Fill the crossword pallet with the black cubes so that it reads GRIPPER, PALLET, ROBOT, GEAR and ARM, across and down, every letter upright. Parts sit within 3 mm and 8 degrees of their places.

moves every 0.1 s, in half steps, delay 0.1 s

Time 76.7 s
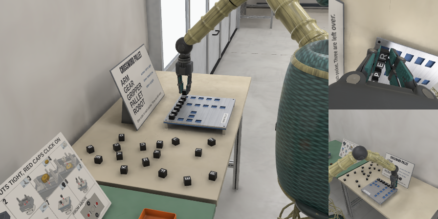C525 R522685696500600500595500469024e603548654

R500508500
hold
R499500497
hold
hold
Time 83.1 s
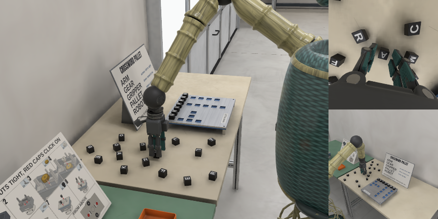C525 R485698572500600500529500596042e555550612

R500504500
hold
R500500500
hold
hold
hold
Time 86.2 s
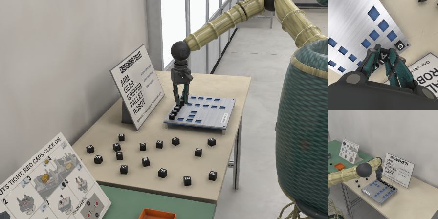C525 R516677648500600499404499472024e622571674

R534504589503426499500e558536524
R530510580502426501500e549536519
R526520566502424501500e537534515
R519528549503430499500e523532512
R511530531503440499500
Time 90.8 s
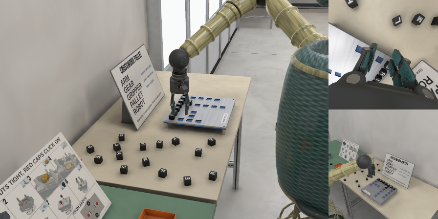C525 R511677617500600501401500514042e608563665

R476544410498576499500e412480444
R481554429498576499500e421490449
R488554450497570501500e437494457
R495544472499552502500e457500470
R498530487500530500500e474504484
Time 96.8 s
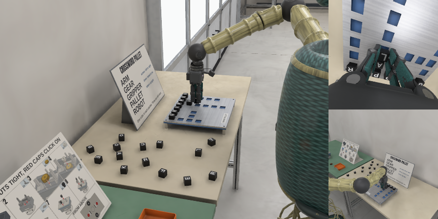C525 R535687670500600500468500405024e647585682

R504516497
R501514498
R501512498
R501510498
hold
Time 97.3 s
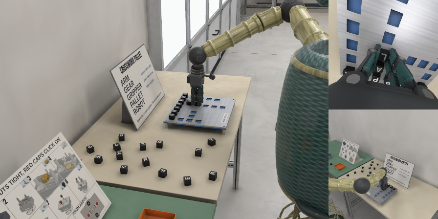C525 R536691670500600500468500405024e647587682

R498500499
hold
hold
R501500498500500500518
hold
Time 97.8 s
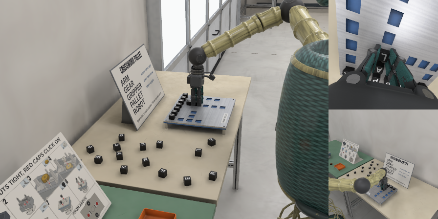C525 R536691670500600500468500405024e646587682

hold
hold
R498496499
R500482500
R499464497
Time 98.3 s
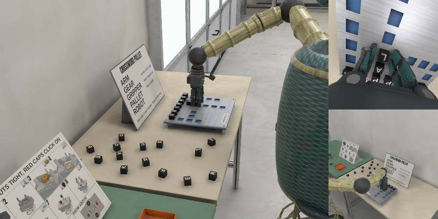C525 R536691670500600500468500405042e646587682

R499442486e514484496
R498430470e510480494
R495446441500498500500e498474492
R493474415e478474490
R490490392e462476491
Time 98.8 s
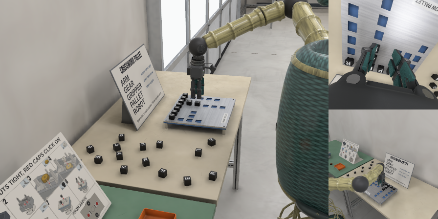C525 R535677660499600500469500405042e649582681

R490498379499498497500e449474489
R490500374e441472487
R490500374e436472484
R490500374e431472481
R491502373497498501500e425472476
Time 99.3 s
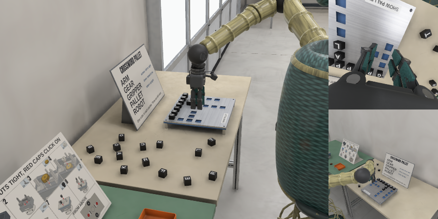C525 R532676628500600501470501405042e635574677

R488500374e419474473
R488500374e411472466
R490506374498498499500e405474461
R491514377e401482456
R491532386e398498457
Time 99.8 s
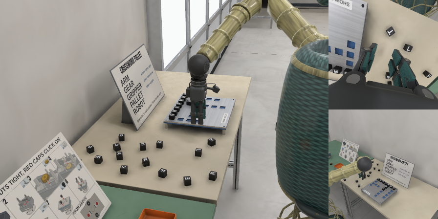C525 R530677594500600501471501404042e611566668

R489546401497498501500e401506456
R492554426e415516464
R495552445e433522473
R498544470e457524486
R499532486e476520494
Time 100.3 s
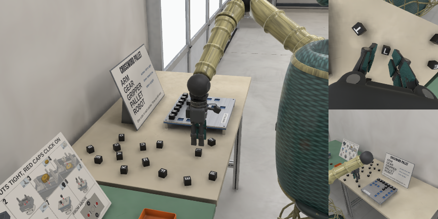C525 R528690573500600500472500404042e587567657

R498518495e489512499
R499508497500498500500e494506499
R500504500
hold
R500500500
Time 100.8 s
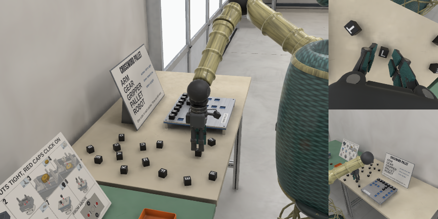C525 R528694572500600500473500404042e583570656

hold
R498500499
R496508498500502500500
R495518497
R496524498500502500500
R498524499
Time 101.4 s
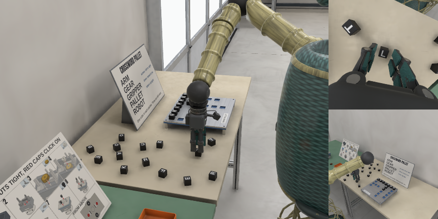C525 R527696572500600500472500404042e581571656

R500518500
R500510500
hold
R500500500
hold
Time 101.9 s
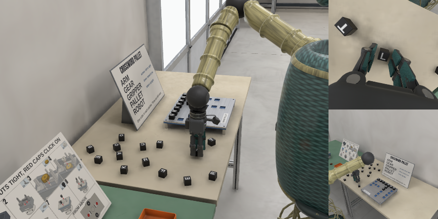C525 R527700572500600500471500404042e579573655

hold
R500500500500500500460
R500500500500500500460
R500500500500500500460
R500500500500500500474
hold
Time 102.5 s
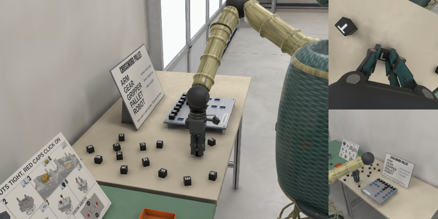C525 R527700572500600500471500404024e579573656

hold
R501490498
R501474498e513490505
R501448503500504500500e528476506
R502420510500510500500e547458509
R505412525500526500500e563450513
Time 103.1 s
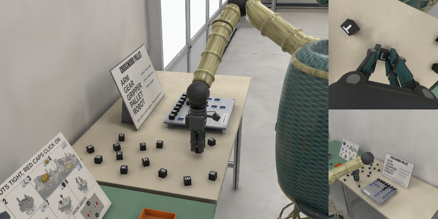C525 R527694572500600500470500405024e583570656

R510420544501548498500e575454517
R513446561501562498500e578468524
R515474574500568500500e574484526
R516492581500570500500e570492526
R516500581501572498500e565496523
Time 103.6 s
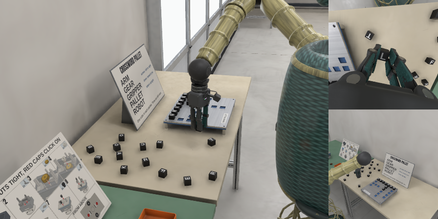C525 R530677585499600500432499427024e602560662

R516500581501572498500
R516500581501570498500
R516500581501570498500e562502520
R516500581500570500500
R516500581500572500500
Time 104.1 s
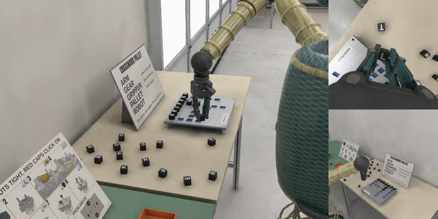C525 R534677608500600499401500486024e621560668

R517498579501570498500e554498509
R517498579501570498500e552502509
R514500580503570499500e549506510
R516500581501570498500
R516500581501570498500
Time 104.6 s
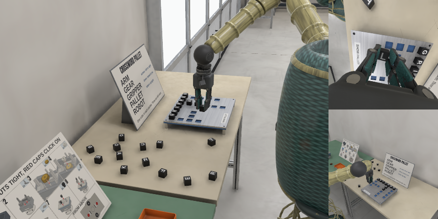C525 R539677630500600499414500550024e637561672

R516498581501570498500
R514498580503570499500e539502503
R513502577502570501500e534506505
R514506576500572500500e526504503
R513514566500572500500e518500500
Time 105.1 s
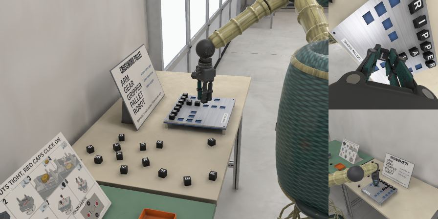C525 R543677652500600500464500593024e648563673

R511524551501570498500e503500499
R508528536501562498500e491500500
R504530522500552500500e487500500
R501528512500536500500e487500500
R501520503500518500500e488502501
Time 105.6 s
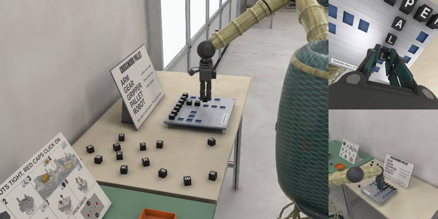C525 R546683666500600500524500597024e649563673

R500512500e493502501
R499506497e497502501
Re499502502
hold
hold
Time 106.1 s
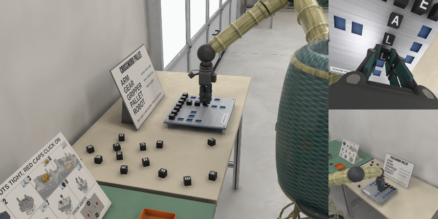C525 R546687666500600500532500595024e647563673

R500500500
hold
R503502499
R506506501
R506510501
R503512499
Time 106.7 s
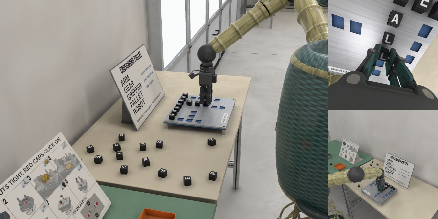C525 R547688667500600500532500595024e647564674

R499512497
R499512497
hold
R500502500
hold
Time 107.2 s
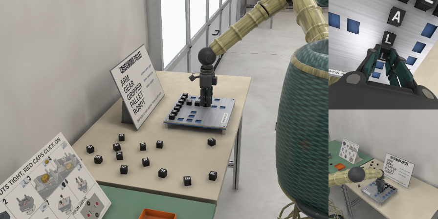C525 R547691666500600500532500595024e646565674

hold
R499500497500500500518
hold
R500500500
hold
R500496500
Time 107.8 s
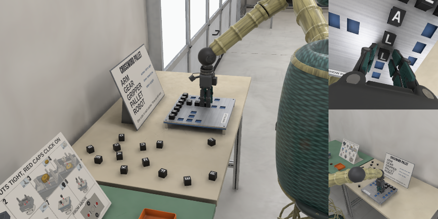C525 R547691666500600500532500595042e646565674

R499482497e508496498
R498464495e514490494
R497442485502498501500e517480489
R494432469e515470485
R487450439501494498500e489468483
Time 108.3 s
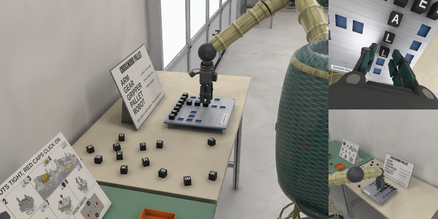C525 R547683665500600500531500595042e649562673

R480478410499492497500e462468482
R473494390498490499500e442466478
R472498378500490500500e429466476
R470500373500490500500e421470474
R470500373498490499500e417470469
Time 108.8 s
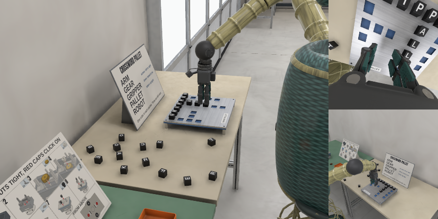C525 R541676641500600501524499597042e638553667

R470500373497490501500e413472463
R472500374497490501500e411474459
R472500374498490499500e407476453
R470500373500490500500e406478447
R470502373497490501500e405482445
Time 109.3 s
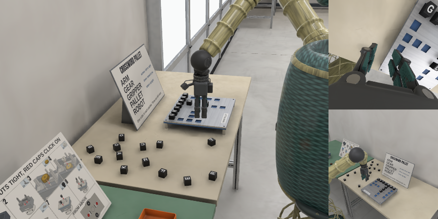C525 R533676607500600501515499599042e614544655

R470500373497490501500e407484441
R469500375497490501500e408488435
R470502373497490501500e409490429
R469500372497490501500e411492425
R469500375497490501500e415498421
